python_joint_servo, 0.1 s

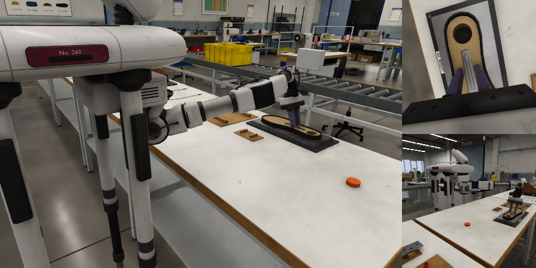R joints 34 106 -97 63 88 -101 -63, 881 -104 902, 0 -36 -93, -100 0 0, 27. Torso joints 520. Base. Camera -129 -740 1320, 56 73 -39, 80 -60 2
arm.servo_j([0.588, 1.843, -1.694, 1.099, 1.538, -1.763, -1.105])
arm.gripper.move(0.027)
torso.move(0.520)
base.move(0.000, 0.000, 0.000)

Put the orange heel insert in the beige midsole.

arm.servo_j([0.588, 1.848, -1.690, 1.095, 1.539, -1.768, -1.109])
arm.gripper.move(0.034)
